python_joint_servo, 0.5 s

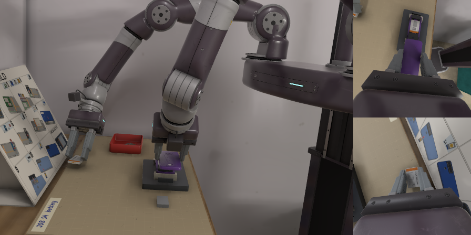R joints 21 76 16 55 60 42 52, 587 -255 53, 32 50 -81, 84 -54 0, 33. L joints -11 49 34 78 63 46 25, 413 -24 122, -20 -61 -76, -94 33 -1, 47. Torso joints 845. Base. Camera 761 760 391, -41 -89 -21, -91 40 8
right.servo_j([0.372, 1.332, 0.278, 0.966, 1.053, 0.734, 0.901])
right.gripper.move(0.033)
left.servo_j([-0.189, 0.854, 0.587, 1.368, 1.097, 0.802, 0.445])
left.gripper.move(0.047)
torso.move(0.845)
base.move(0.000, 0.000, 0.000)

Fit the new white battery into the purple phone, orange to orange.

right.servo_j([0.360, 0.962, 0.524, 1.303, 1.237, 0.672, 0.584])
right.gripper.move(0.025)
left.servo_j([-0.189, 0.853, 0.588, 1.369, 1.099, 0.800, 0.443])
left.gripper.move(0.037)
